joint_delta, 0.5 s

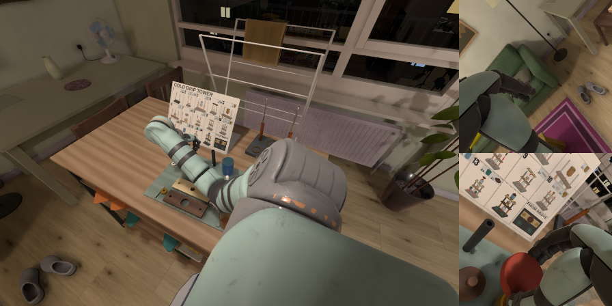R joints 24 15 19 88 24 -143 133, 420 -477 149, 1 0 -100, -26 -97 0, 48, tips 13 8 105, 20 68 105, 5 68 105. L joints 81 86 -47 106 119 -103 73, 462 320 527, 0 0 -100, -100 0 0, 81, tips 13 10 103, 18 -89 104, 3 -90 105. Torso joints 424. Base. Head -63 46. Camera 32 -71 699, 31 -62 -72, -89 -46 1

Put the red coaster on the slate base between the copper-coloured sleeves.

R388599576571577547398485t500508500i500496500m500497499 L499499500500499500500500 B500500500 E500500
